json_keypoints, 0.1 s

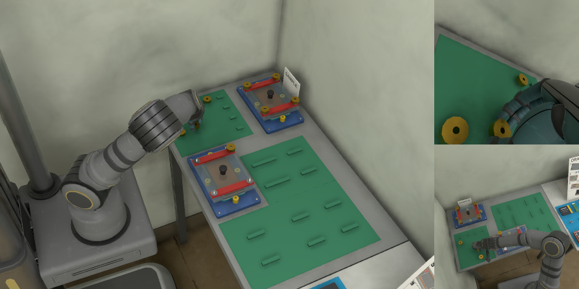R 394 246 827, 0 0 -100, 56 83 0, 19, tips 13 24 104, 18 55 105, 3 55 106. Base. Camera 89 -765 1923, 23 62 -75, 94 -35 0
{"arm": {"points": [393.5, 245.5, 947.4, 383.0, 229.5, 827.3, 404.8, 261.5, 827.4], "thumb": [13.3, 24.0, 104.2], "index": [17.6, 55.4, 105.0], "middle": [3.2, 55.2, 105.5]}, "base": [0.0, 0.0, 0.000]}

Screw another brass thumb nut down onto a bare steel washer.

{"arm": {"points": [392.1, 237.0, 975.9, 385.4, 227.4, 855.9, 399.6, 246.5, 855.9], "thumb": [13.3, 30.4, 103.0], "index": [17.6, 51.5, 104.1], "middle": [3.4, 50.8, 104.1]}}
